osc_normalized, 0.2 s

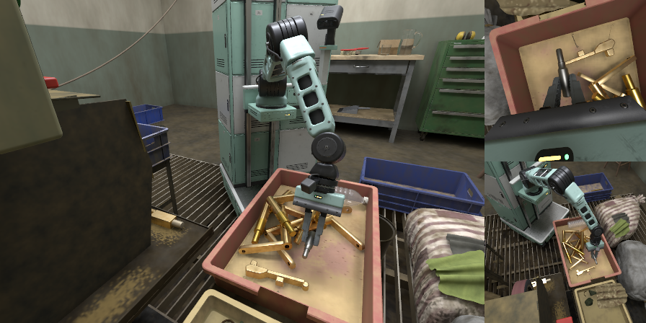R 859 -274 120, 30 -29 -91, -69 -73 1, 18. Camera 1241 -556 538, -87 25 -42, 28 96 -1

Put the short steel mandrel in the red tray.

[0.090, 0.161, -0.080, 0.008, -0.007, 0.013, 1.00]
